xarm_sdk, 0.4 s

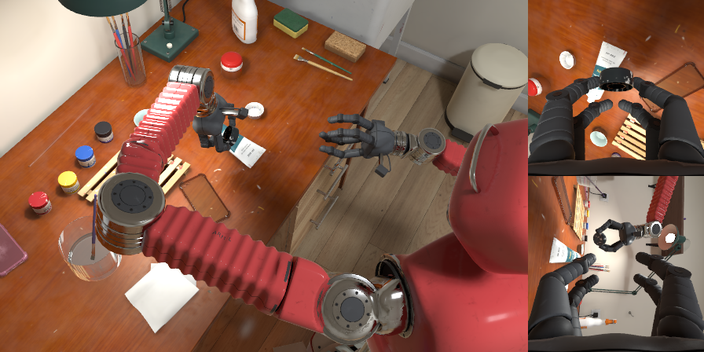R 508 100 166, 23 96 13, -20 -8 98, 56, tips 19 -36 147, 18 36 147, -18 35 147, -18 -36 147. L 579 340 138, 18 -26 -95, -88 38 -28, 41, tips 19 28 147, 18 -28 146, -18 -12 143, -18 12 143. Camera -187 454 1122, 53 -16 -83, -22 -97 4
right.set_servo_cartesian([507.9, 99.9, 166.1, 82.3, 10.1, 165.0])
right.set_gripper_position(375)
right.move_thumb(18.6, -35.5, 146.6)
right.move_index(18.4, 36.1, 147.0)
right.move_middle(-18.4, 35.5, 146.6)
right.move_ring(-18.4, -35.8, 146.7)
left.set_servo_cartesian([578.9, 339.7, 137.5, -163.8, -9.5, -115.9])
left.set_gripper_position(275)
left.move_thumb(18.8, 28.5, 146.5)
left.move_index(18.4, -28.3, 146.5)
left.move_middle(-18.4, -12.0, 142.7)
left.move_ring(-18.4, 11.8, 142.7)

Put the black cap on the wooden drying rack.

right.set_servo_cartesian([470.8, 71.1, 174.5, 82.1, 10.1, 165.3])
right.set_gripper_position(379)
right.move_thumb(18.6, -35.8, 146.6)
right.move_index(18.4, 36.5, 147.1)
right.move_middle(-18.4, 35.8, 146.6)
right.move_ring(-18.4, -35.6, 146.8)
left.set_servo_cartesian([563.3, 441.0, 118.0, -166.7, 16.9, -119.1])
left.set_gripper_position(174)
left.move_thumb(18.8, 15.8, 143.4)
left.move_index(18.4, -12.8, 142.0)
left.move_middle(-18.4, -11.2, 142.2)
left.move_ring(-18.4, 10.9, 142.2)
